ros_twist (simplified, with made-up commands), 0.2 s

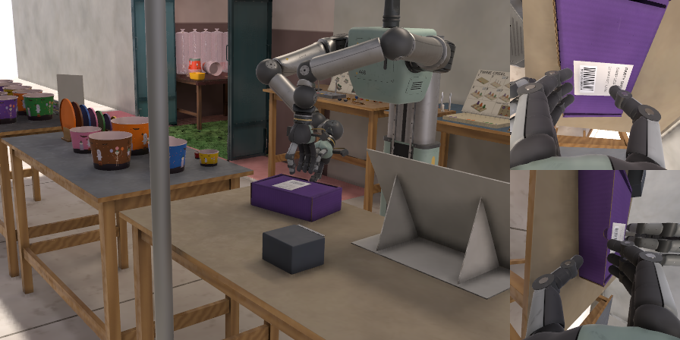R 506 85 82, 77 39 -50, 44 23 87, 37, tips 0 -28 146, 23 27 147, 0 27 147, -23 29 147. L 617 143 128, 11 3 -99, 96 27 12, 56, tips 0 31 145, 23 -41 147, 0 -42 147, -23 -41 148. Base. Camera 1865 1602 625, -57 -78 -25, -81 59 1

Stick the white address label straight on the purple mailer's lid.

right_twist: {linear: {x: -0.028, y: -0.148, z: 0.179}, angular: {x: 0.00, y: 0.00, z: 0.00}}
right_gripper: {position: 0.050}
right_thumb: {thumb_x: 0.000, thumb_y: -0.009, thumb_z: 0.000}
right_index: {index_x: 0.000, index_y: 0.009, index_z: 0.000}
right_middle: {middle_x: 0.000, middle_y: 0.008, middle_z: 0.000}
right_ring: {ring_x: 0.000, ring_y: 0.006, ring_z: 0.002}
left_twist: {linear: {x: -0.012, y: 0.153, z: 0.166}, angular: {x: 0.00, y: 0.00, z: 0.00}}
left_gripper: {position: 0.056}
left_thumb: {thumb_x: 0.000, thumb_y: 0.005, thumb_z: 0.000}
left_index: {index_x: 0.000, index_y: 0.026, index_z: -0.002}
left_middle: {middle_x: 0.000, middle_y: 0.033, middle_z: 0.000}
left_ring: {ring_x: 0.000, ring_y: 0.025, ring_z: -0.003}
cmd_vel: {linear: {x: 0.000, y: 0.000}, angular: {z: 0.00}}
